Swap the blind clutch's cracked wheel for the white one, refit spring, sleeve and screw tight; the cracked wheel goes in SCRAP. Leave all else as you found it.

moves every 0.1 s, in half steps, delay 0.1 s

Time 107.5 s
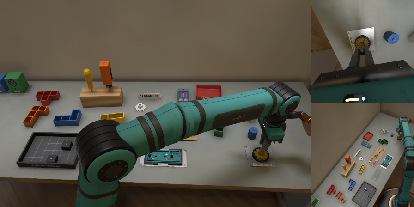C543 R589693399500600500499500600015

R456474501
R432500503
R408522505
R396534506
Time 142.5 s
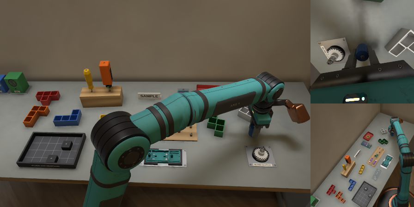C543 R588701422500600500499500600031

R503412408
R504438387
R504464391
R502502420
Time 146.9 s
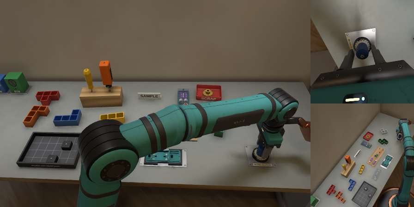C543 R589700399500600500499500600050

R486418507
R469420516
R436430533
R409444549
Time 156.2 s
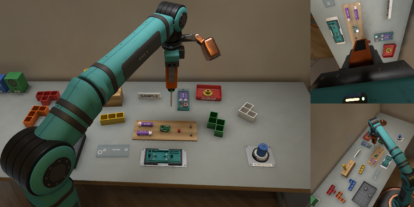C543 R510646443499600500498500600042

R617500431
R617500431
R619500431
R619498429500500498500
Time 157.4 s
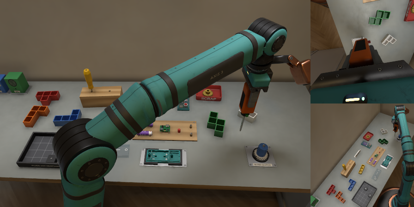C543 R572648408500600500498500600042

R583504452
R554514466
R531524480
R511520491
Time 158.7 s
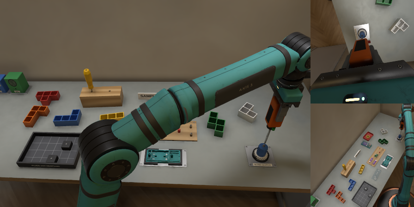C543 R590654399500600500498500600042

R498512496
R498510498
R498510498
R500512498
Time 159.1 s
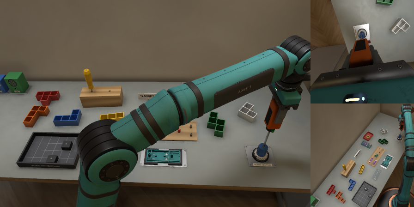C543 R590656399501600500498500600042

R500514498
hold
R498516500
R498516500
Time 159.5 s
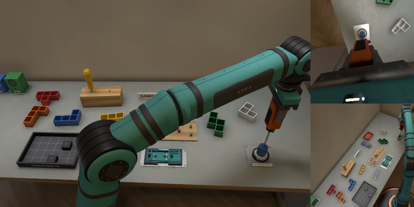C543 R590656398501600500498500600042

hold
hold
R500516498
hold
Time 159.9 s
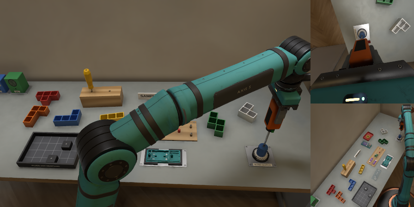C543 R590656399501600500498500600042

hold
R500516500
hold
hold
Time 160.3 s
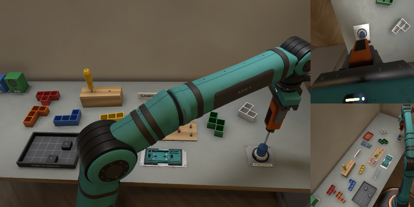C543 R590656398501600500498500600042

hold
hold
R498514498
hold
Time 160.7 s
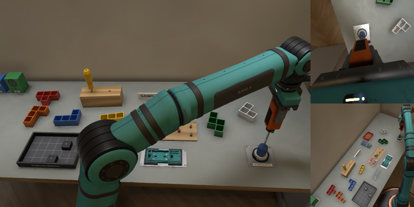C543 R590657399501600500498500600042

hold
hold
hold
hold
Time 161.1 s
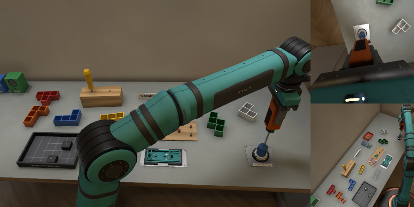C543 R590657399501600500496500600042

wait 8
R498506498
R498502498
R498498498500502502500
R498498498500498500500
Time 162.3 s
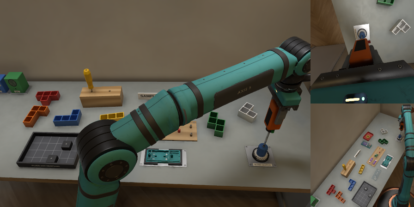C543 R590657399501600500496500600042

R498496498500492500500
R498494498500490500500
R498480498
R496466498
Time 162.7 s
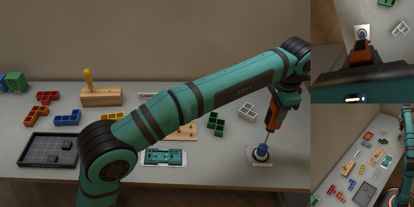C543 R590657399501600500491500600042

R490446501
R479442508
R456456523
R429472537
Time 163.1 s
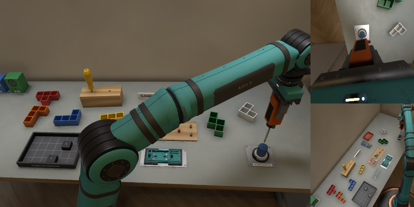C543 R589650399501600500490500600042

R402484551500502500500
R386490561
R381492565
R379494565502502500500
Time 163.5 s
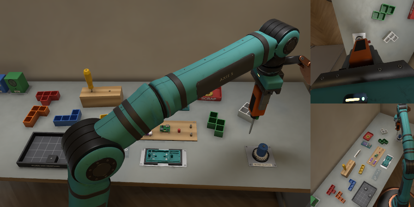C543 R574647407501600500491500600042

R381494565
R379494565502502502500
R379494565500502502500
R379492565
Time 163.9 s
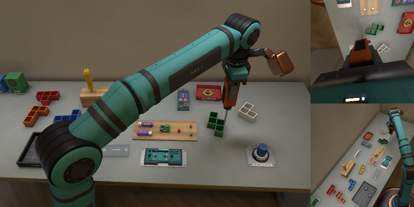C543 R553647419501600500492500600042

R379492565500502500500
R379492565502502500500
R379494565502504500500
R379492565
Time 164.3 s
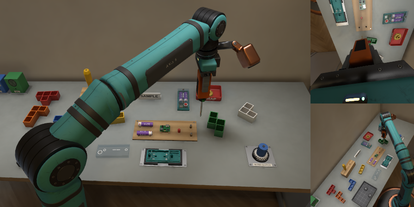C543 R532646430501600500493500600042

R379492567
R379494567500502502500
R379494567
R379494565
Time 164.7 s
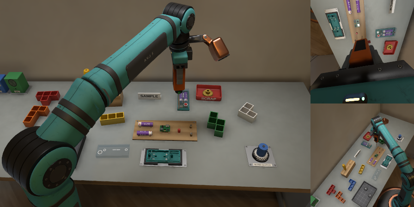C543 R511646442501600500495500600042

R377492565502502502500
R377492565
R379492565500504502500
R379494567
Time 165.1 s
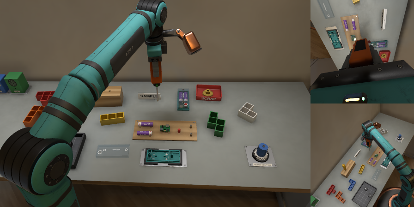C543 R490646454501600500496500600042

R379494567500502500500
R379494567502502500500
R379492567
R379494567
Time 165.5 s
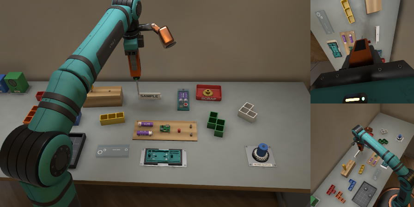C543 R470645465501600500498500600042

R379494567500502502500
R381494565
R394496558
R411498549500502502500
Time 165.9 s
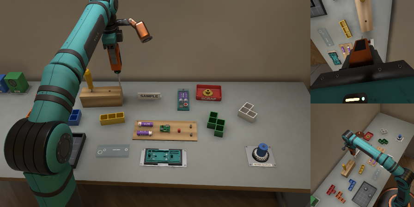C543 R449645477501600500499500600042

R440510533
R463520519
R482518507
hold
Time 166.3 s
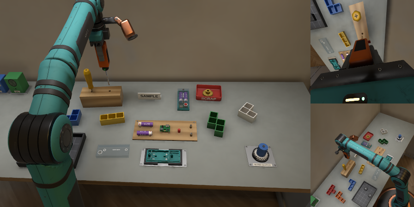C543 R437647484500600500500500600042

hold
hold
R500510498
R500524498
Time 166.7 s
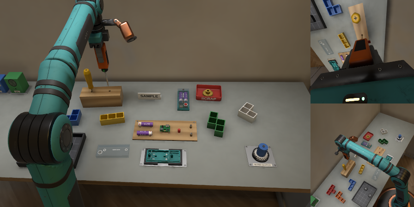C543 R436648484500600500500500600042

R500532496
R500528496
R500526496
R498528496
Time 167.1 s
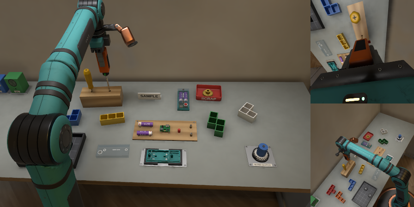C543 R436654484500600500500500600042

R498540498
R498552498
R498558498
R500554498
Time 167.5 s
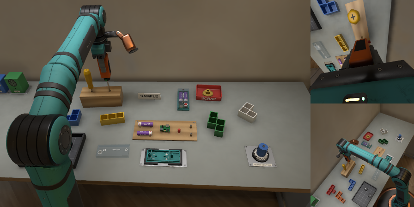C543 R436662484500600500500500600042

R498544498
R498530496
R498516498
hold
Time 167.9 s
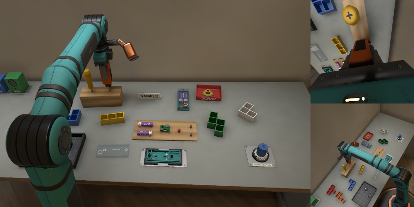C543 R436670484500600500500500600042

hold
hold
hold
R498496496502500498530
hold
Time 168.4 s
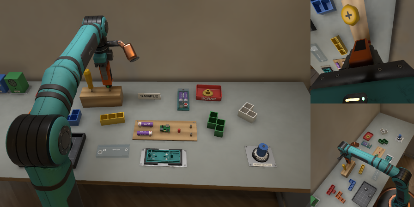C543 R436671484500600500500500600042

hold
R500498498500500500500
R500484500
R500458498
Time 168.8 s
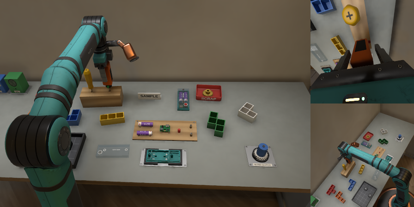C543 R436671484501600500500500600072

R498426498
R498398498
R497392490500500500503
R496406478
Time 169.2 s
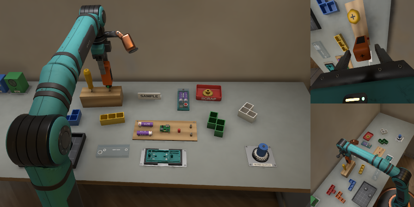C543 R436658484501600500500500600073

R494432452500500500506
R492456420
R492472396500500500506
R491478384
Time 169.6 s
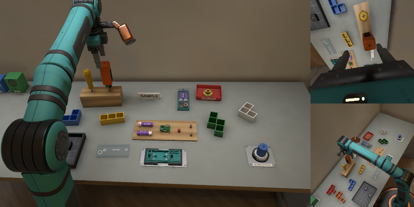C543 R435647475501600500500500600087

R492484396500500500503
R492488418
R494492446
R496494472
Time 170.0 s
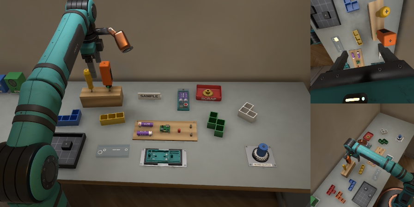C543 R435645458501600501500499600090

hold
hold
hold
hold
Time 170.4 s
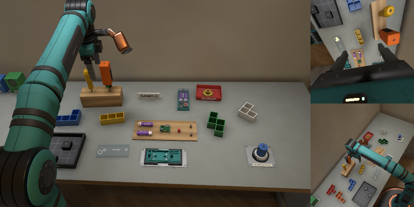C543 R434644457501600500500500600090

hold
hold
hold
hold
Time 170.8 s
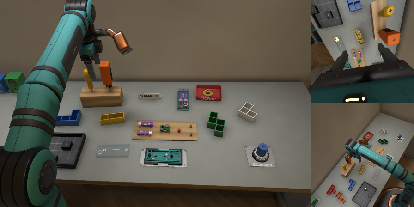C543 R434644456501600500500500600090

hold
hold
